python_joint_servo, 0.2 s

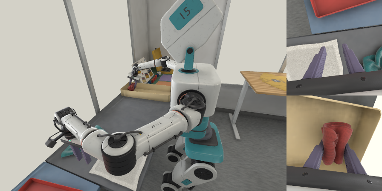R joints 94 52 -110 55 -90 60 -80, 631 -533 75, 31 -18 -93, 94 -4 32, 46. L joints 95 57 -96 81 93 -89 110, 517 392 123, 0 0 -100, 100 -6 0, 44. Torso joints 325. Base. Camera 89 689 676, 29 -83 -47, -95 -29 -6
right.servo_j([1.635, 0.905, -1.916, 0.953, -1.579, 1.046, -1.398])
right.gripper.move(0.046)
left.servo_j([1.665, 1.000, -1.674, 1.407, 1.625, -1.556, 1.913])
left.gripper.move(0.044)
torso.move(0.325)
base.move(0.000, 0.000, 0.000)

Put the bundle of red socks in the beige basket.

right.servo_j([1.558, 0.851, -1.900, 0.840, -1.549, 0.991, -1.451])
left.servo_j([1.665, 1.001, -1.674, 1.407, 1.625, -1.556, 1.913])
